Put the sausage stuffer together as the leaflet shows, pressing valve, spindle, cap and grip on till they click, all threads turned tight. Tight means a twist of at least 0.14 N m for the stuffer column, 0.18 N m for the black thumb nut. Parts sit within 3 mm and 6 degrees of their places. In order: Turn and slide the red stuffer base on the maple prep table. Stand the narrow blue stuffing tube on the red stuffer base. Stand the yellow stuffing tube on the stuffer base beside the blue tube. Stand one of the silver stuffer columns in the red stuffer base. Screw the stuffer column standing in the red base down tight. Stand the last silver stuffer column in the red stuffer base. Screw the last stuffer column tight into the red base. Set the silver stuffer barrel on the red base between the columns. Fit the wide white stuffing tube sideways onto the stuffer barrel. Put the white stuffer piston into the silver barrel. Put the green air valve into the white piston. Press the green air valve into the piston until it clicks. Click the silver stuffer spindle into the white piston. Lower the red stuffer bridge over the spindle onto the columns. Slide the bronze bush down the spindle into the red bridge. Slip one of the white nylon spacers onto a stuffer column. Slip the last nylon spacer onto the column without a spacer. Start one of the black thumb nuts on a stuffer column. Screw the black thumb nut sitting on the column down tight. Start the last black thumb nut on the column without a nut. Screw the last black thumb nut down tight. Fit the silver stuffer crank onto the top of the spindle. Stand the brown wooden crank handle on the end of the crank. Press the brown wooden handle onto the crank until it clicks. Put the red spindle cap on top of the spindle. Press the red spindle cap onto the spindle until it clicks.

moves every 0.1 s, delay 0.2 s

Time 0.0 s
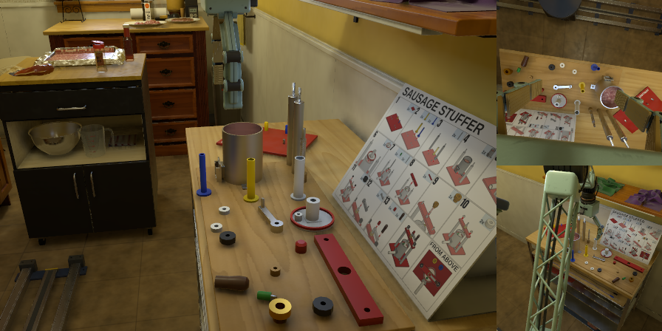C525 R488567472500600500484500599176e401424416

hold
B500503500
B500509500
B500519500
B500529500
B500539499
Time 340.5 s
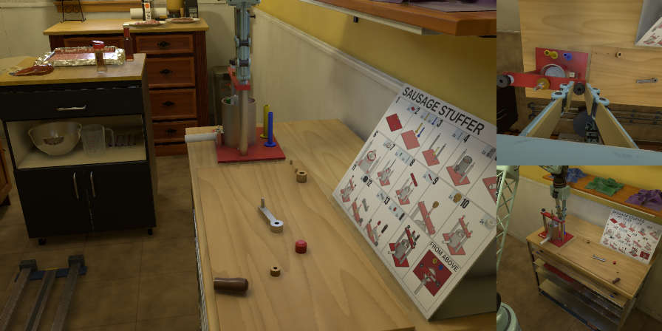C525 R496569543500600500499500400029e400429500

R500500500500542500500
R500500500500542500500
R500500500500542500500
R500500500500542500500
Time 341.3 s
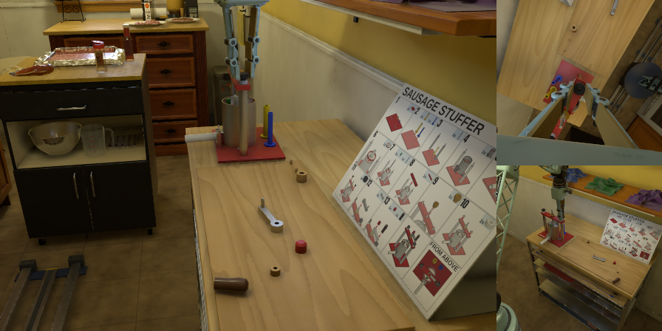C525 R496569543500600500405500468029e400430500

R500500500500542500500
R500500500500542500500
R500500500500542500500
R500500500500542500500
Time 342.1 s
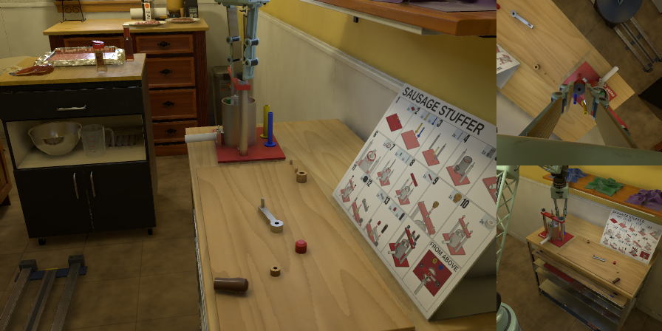C525 R495569543500600500447500584029e400430500

R500500500500542500500
R500500500500542499500
R500500500500542499500
R500500500500542499500
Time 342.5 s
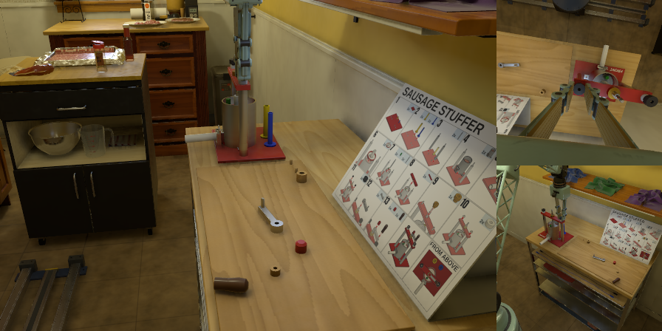C525 R496569543500600500498500600029e400430500

R500500500500542499500
R500500500500542499500
R500500500500542499500
R500500500500542499500
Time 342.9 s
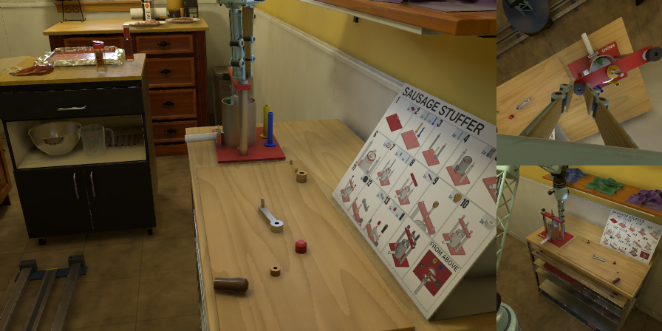C525 R496569543500600500557500582029e400430500

R500500500500542499500
R500500500500542499500
R500500500500542499500
R500500500500542500500
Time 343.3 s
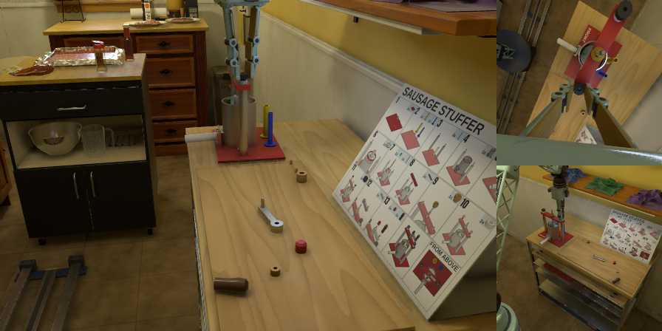C525 R496569543500600500594500533029e400430500

R500500500500542499500
R500500500500542499500
R500500500500542499500
R500500500500541500500
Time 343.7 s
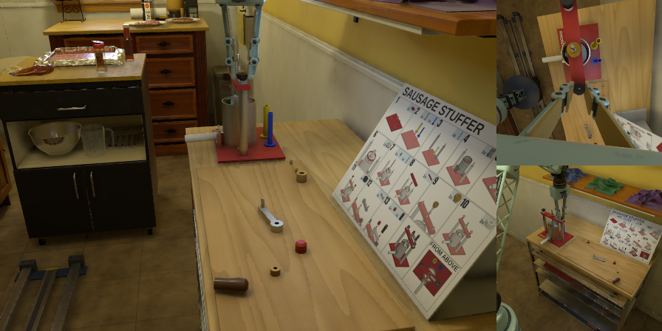C525 R495569543500600500596500471029e400430500

R500500500500537499500
R500500500500530499511
R500500500500517500500
R500500500500506500500
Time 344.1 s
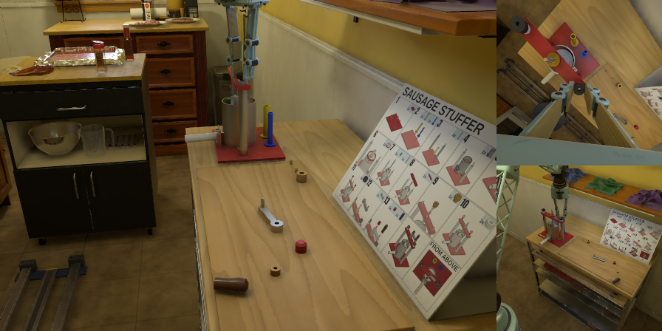C525 R495569543500600500565500424029e400430500

hold
hold
hold
hold
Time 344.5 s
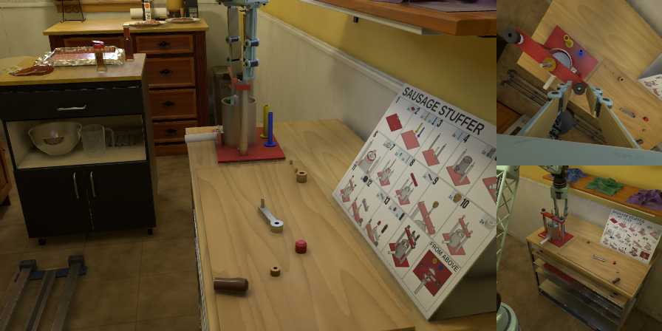C525 R495569543500600500563500422040e400430500

R500500500500488500500
R500500500500476500500
R500500500500466500500
R500500500500461500500
R500500500500459500500
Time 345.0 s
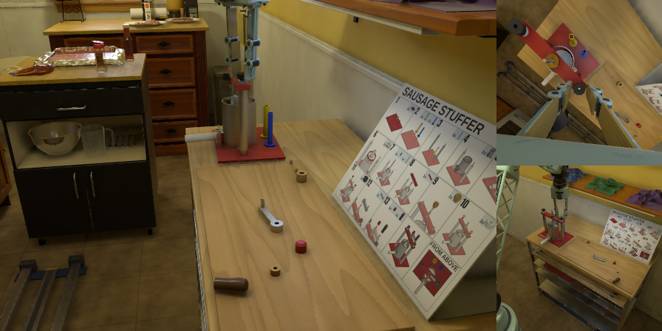C525 R495569543500600500583500445040e400430500

R500500500500459500500
R500500500500459500500
R500500500500459500500
R500500500500459500500
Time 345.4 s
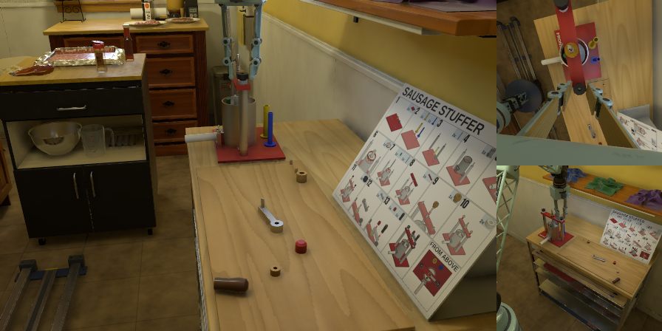C525 R495569543500600500600500503040e400430500

R500500500500459500500
R500500500500459500500
R500500500499459500500
R500500500499459500500
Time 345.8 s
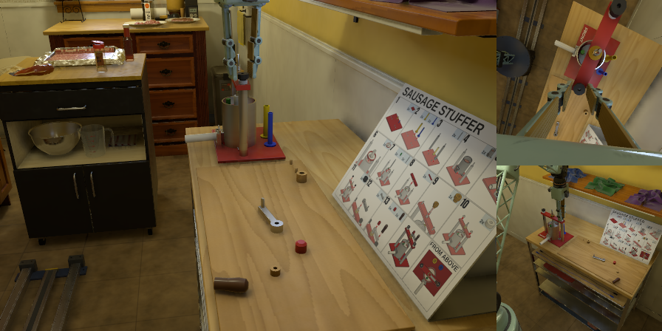C525 R495569543500600500584500554040e400430500

R500500500500459500500
R500500500500460500500
R500500500500460500500
R500500501500459500500
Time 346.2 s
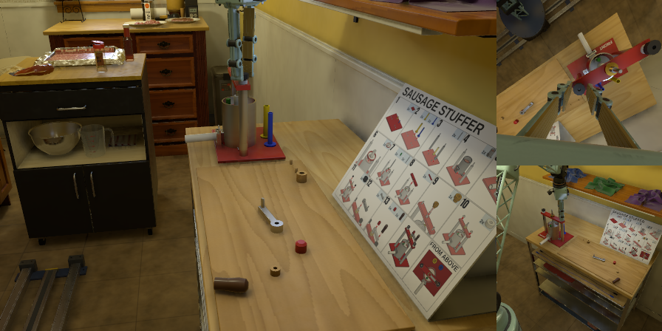C525 R495569543500600500531500595040e400430500

R500500500500459500500
R500500500500459500500
R500500500500459500500
R500500500500459500500
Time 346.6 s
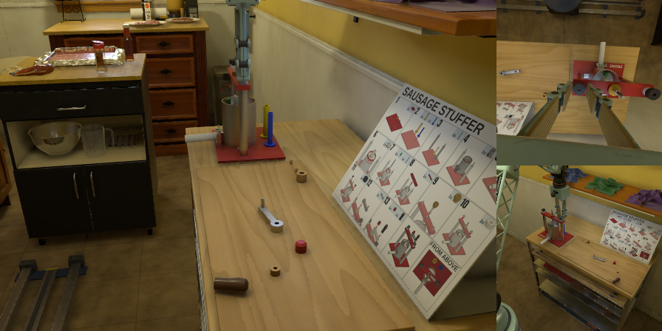C525 R495569543500600500478500598040e400429500

R500500500500459500500
R500500500500459500500
R500500500499459500500
R500500500499459500500
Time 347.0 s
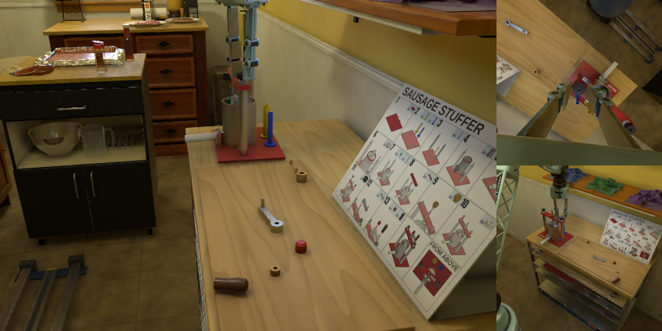C525 R495569543500600500421500561040e400429500

R500500500500459500500
R500500499500459500500
R500500500500460500500
R500500501500460500500
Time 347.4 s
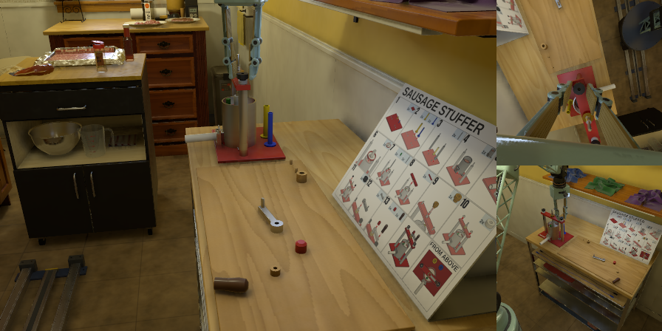C525 R495569543500600500401500512040e400430500

R500500500500460500500
R500500500500464500500
R500500500500471500500
R500500500500483500500
